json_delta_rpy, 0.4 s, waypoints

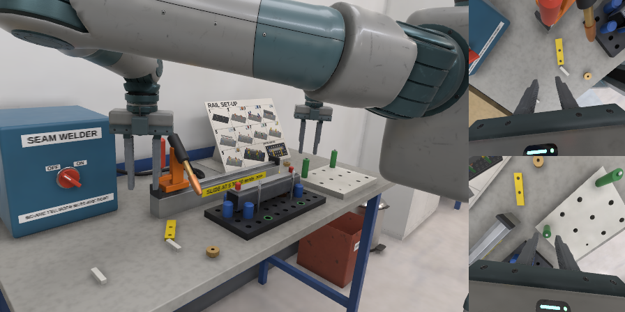R 540 -325 129, 0 0 -100, -77 -64 0, 41. L 536 358 157, 0 0 -100, -62 -79 0, 42. Base. Camera -98 726 444, 67 -69 -28, -71 -71 6

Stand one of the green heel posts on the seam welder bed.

{"right": {"position": {"x": 1.3, "y": -1.2, "z": -87.7}}, "left": {"position": {"x": 0.2, "y": -0.2, "z": -0.1}}}
